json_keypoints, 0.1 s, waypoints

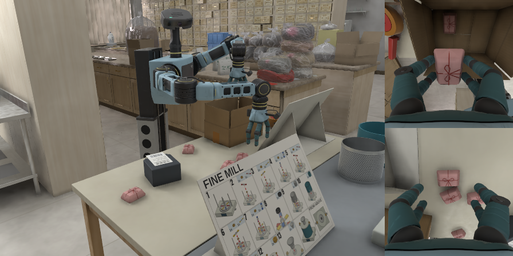R 528 -313 920, -1 0 -100, -32 -95 0, 92, tips 19 -54 131, 19 54 131, -19 54 131, -19 -54 131. L 377 41 1042, -4 9 -99, -54 -84 -5, 48, tips 19 32 131, 19 -32 131, -19 -32 131, -19 32 131. Base. Camera 639 -1563 1396, -29 90 -33, 95 30 -3
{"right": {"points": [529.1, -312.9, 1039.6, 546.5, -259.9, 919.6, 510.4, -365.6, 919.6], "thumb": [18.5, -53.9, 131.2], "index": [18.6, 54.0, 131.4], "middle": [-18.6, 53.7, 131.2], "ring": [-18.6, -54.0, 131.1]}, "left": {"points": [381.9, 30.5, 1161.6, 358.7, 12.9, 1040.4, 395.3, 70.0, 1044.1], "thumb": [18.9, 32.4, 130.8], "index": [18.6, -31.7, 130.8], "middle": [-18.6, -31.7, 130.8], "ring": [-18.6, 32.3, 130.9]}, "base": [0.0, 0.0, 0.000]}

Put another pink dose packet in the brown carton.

{"right": {"points": [529.8, -312.7, 986.5, 547.4, -259.7, 866.4, 511.6, -365.7, 866.5], "thumb": [18.5, -54.3, 131.0], "index": [18.6, 54.5, 131.3], "middle": [-18.6, 54.1, 131.2], "ring": [-18.6, -53.7, 130.9]}, "left": {"points": [377.6, 37.6, 1099.4, 358.7, 25.3, 978.6, 387.0, 70.2, 981.3], "thumb": [18.9, 25.0, 129.6], "index": [18.6, -19.1, 128.5], "middle": [-18.6, -18.7, 128.1], "ring": [-18.6, 18.9, 128.4]}, "base": [-0.1, 0.1, 0.000]}
